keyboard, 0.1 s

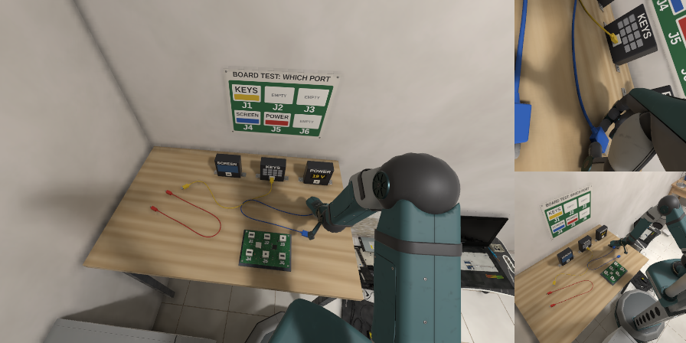R 246 784 423, 34 93 15, -38 -1 92, 9, tips 17 28 107, 18 61 108, 7 44 72. Base. Head 38 51. Camera 783, 0 77 64, 100 0 0

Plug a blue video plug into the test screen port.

> d3 r1 w2 i2 q3 l4 x1
